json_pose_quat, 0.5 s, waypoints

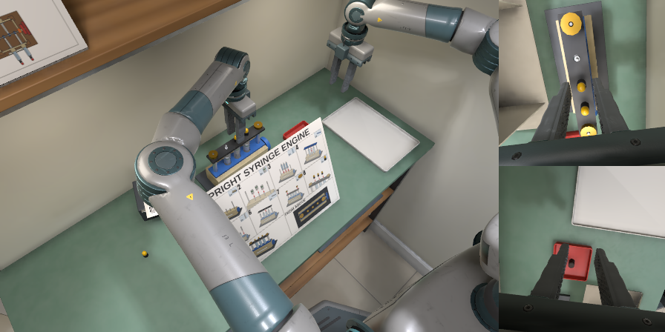R 719 -325 219, 0 1 -100, -98 -18 0, 38. L 721 52 188, 0 0 -100, 98 19 0, 32. Base. Camera 138 333 977, 49 -27 -83, -49 -87 0
{"right": {"position": [0.719, -0.325, 0.219], "rotation": [0.002, -0.769, 0.639, 0.001], "gripper": 0.038}, "left": {"position": [0.721, 0.052, 0.188], "rotation": [0.000, -0.637, -0.770, 0.000], "gripper": 0.032}, "base": [0.000, 0.000, 0.000]}

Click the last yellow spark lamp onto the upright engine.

{"left": {"position": [0.706, 0.099, 0.226]}}
